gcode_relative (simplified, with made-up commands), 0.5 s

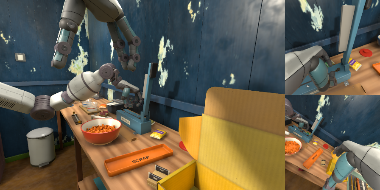R 577 -352 359, 0 0 -100, 100 0 0, 119, tips 21 -14 152, 30 130 154, 6 130 155. L 897 -4 129, -2 -34 -94, -100 2 1, 10, tips 24 -37 133, 26 -80 135, 9 -54 92. Base. Camera 472 -652 345, 58 79 -18, 81 -59 2

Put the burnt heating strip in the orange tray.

T2 G91 G1 X17.1 Y-20.1 Z-15.1 A-0.3 B0.5 C3.6 S9.7
